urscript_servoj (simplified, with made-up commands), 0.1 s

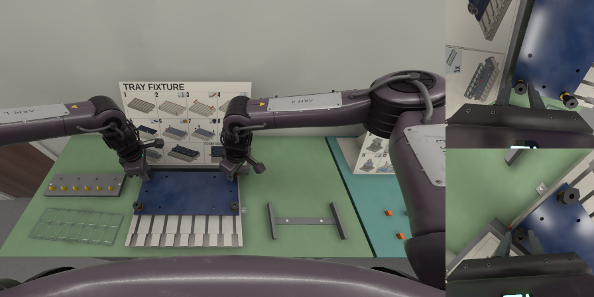R joints 91 18 -110 95 -70 -1 116, 442 -40 81, 0 0 -100, -78 63 0, 34. L joints 99 54 -123 105 -65 -1 -120, 445 278 81, -1 0 -100, -98 -20 0, 34. Torso joints 819. Base. Head 0 54. Camera 130 1 670, 58 0 -81, 0 -100 0
right: servoj([1.5796, 0.3060, -1.9265, 1.6562, -1.2186, -0.0246, 2.0215])
right: rq_move(176)
left: servoj([1.7342, 0.9471, -2.1391, 1.8266, -1.1281, -0.0150, -2.0878])
left: rq_move(176)
set_torso([0.819])
set_base([0.000, 0.000, 0.0000])
set_head([0.0000, 0.9425])

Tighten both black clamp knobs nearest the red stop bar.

right: servoj([1.6402, 0.2827, -2.0039, 1.6685, -1.1533, 0.0248, 1.5475])
left: servoj([1.7000, 0.9613, -2.0923, 1.8239, -1.1490, -0.0275, -1.5946])
